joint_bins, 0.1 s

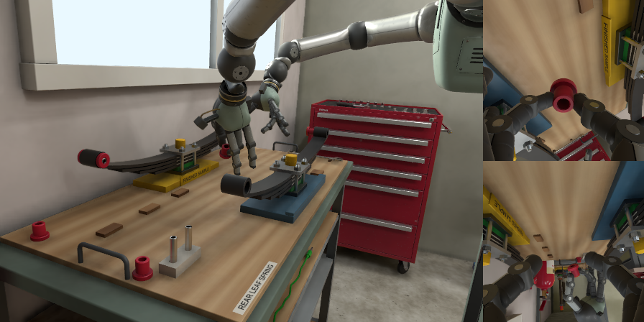R joints 85 38 -102 88 -39 25 -33, 588 -34 164, 0 70 -71, -100 0 0, 44, tips 0 -32 145, 23 97 134, 0 30 147, -23 100 131. L joints 98 59 -117 109 -38 3 -68, 564 205 151, 29 -44 -85, 83 -34 45, 14, tips 0 17 144, 23 -77 145, 0 -15 146, -23 -78 145. Torso joints 804. Base. Camera 183 967 343, 39 -88 -26, -91 -42 5

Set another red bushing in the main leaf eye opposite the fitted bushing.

128 128 128 128 128 128 128 91 128 128 128 128 128 128 128 128 128 128 128 128 126 120 128 124 135 134 112 0 128 128 128 128 128 128 128 128 128 128 128 128 127 128 128 128
